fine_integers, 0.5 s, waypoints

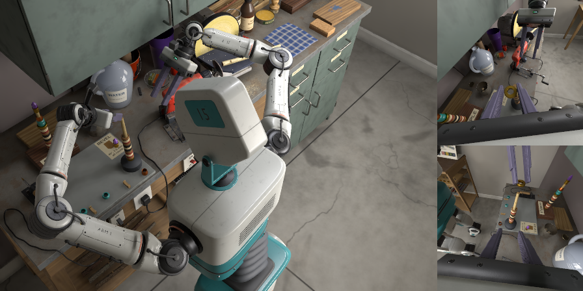R 488 -194 256, 5 66 -75, 100 -8 0, 44. L 518 -9 302, 23 -66 -71, -94 -34 0, 36. Base. Camera -377 598 1436, 38 -50 -78, -78 -63 2
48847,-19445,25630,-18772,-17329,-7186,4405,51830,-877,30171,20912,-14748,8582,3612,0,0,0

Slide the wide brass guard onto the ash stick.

48850,-19429,25663,-18769,-17328,-7194,4405,51299,-3638,30031,20887,-14734,8639,0,-2,-3,-3
